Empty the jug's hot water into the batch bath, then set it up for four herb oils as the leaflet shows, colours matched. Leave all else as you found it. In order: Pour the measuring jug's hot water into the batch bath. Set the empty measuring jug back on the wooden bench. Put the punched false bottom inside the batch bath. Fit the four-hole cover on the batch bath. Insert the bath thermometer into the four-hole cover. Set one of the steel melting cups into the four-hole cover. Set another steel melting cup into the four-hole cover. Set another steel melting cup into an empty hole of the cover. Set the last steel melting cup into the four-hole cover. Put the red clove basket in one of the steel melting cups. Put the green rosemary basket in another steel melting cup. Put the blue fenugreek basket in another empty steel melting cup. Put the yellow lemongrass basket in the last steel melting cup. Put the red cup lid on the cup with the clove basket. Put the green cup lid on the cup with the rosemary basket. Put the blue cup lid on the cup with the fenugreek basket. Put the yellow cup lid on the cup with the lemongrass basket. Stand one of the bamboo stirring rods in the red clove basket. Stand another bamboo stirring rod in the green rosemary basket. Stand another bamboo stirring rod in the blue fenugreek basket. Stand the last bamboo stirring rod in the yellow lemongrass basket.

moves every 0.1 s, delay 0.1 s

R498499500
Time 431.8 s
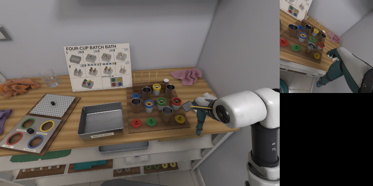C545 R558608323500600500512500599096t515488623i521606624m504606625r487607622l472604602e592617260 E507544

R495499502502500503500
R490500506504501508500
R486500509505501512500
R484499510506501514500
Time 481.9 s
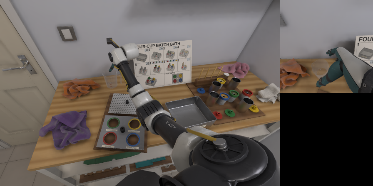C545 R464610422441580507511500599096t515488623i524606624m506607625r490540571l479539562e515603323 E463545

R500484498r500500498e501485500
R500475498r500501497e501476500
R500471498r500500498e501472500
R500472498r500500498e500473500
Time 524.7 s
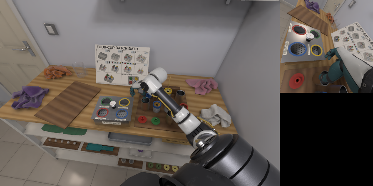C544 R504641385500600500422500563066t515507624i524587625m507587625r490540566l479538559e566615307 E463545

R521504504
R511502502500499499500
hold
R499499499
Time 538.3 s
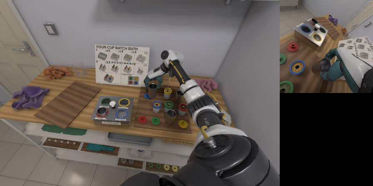C544 R522636403500600501401500511047t515515624i524577625m506577625r491540559l479539553e562598326 E463545

R442482487500497501500
R442483486500497501500
R442483486r499501499l500501499
R443482486500498500500
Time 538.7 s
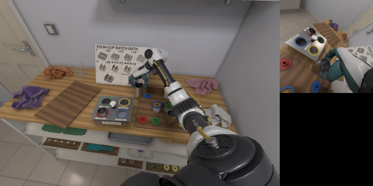C544 R497629397500600500400500507047t515515624i524577625m506577625r491541557l479540552e543604326 E463545

R443482486500497500500
R442482486500497500500r500502499l500501500
R442483486500497500500
R442485485500497500500
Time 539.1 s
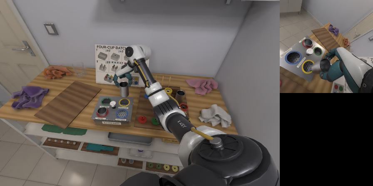C544 R478623393500600500400500504047t515515624i524577625m506577625r490542556l478541551e528604326 E463545

R444490486
R453504488501498500500
R465518491
R481525494500499500500
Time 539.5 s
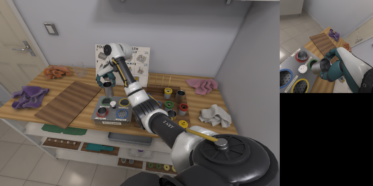C544 R456621389500600500400500501047t515515624i524577625m506577625r490543556l478542551e510600324 E463545

R492523497
R499513498
R500504498
R499498498
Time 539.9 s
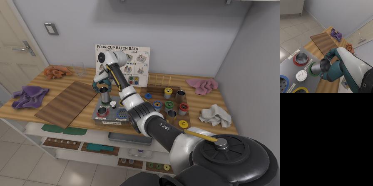C544 R451630388500600500400500500047t515515624i524577625m506577625r490543556l478542551e507602321 E463545

hold
hold
hold
hold
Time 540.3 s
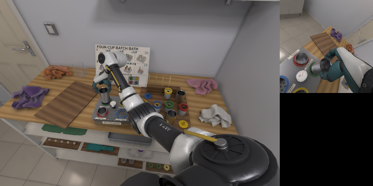C544 R451630388500600500400500500047t515515624i524577625m506577625r490543556l478542551e507602321 E463545

R500503499501500500500
R499508499502500500500
R499511499
R499511499
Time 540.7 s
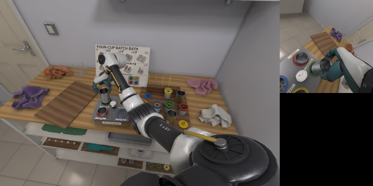C544 R451632388500600501400500500047t515515624i524577625m506577625r490543556l478542551e507603320 E463545

R500516499
R500522498
R500527498
R500528498
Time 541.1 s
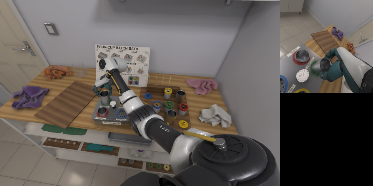C544 R451639388500600501400500500047t515515624i524577625m506577625r490543556l478542551e507604319 E463545

R500523498
R500516498
hold
R500501498
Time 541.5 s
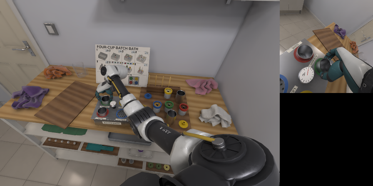C544 R451649388500600501400500500047t515515624i524577625m506577625r490543556l478542551e507606318 E463545

hold
hold
Rt500516498i499492499m500492498
Rt500505500i500497500m500497500
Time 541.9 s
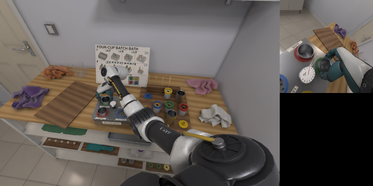C544 R451650388500600502400500500047t515515624i524577625m506577625r490543556l478542551e507606318 E463545

Rt500499500i500501500m500501500
Rt500497500i500503500m500503500
Rt500496500i500505500m500505500
Rt500492500i500510500m500510500r500498504l501498502
